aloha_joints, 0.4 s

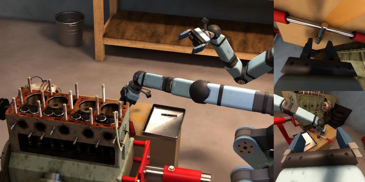R joints 31 24 -10 126 -121 60 -24, 570 -180 987, 66 75 -7, 72 -61 33, 94. L joints 91 -3 -120 42 -96 59 -102, 848 32 719, 47 15 -87, -39 92 -5, 40. Torso joints 80. Camera 440 1823 2032, 16 -82 -56, -98 -20 2
[1.586, -0.060, -2.097, 0.734, -1.668, 1.023, -1.780, 0.42, 0.546, 0.424, -0.181, 2.204, -2.116, 1.040, -0.425, 1.00, 0.080]

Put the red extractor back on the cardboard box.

[1.652, 0.104, -1.965, 0.920, -1.575, 0.967, -1.438, 0.42, 0.547, 0.424, -0.181, 2.204, -2.116, 1.040, -0.425, 1.00, 0.080]
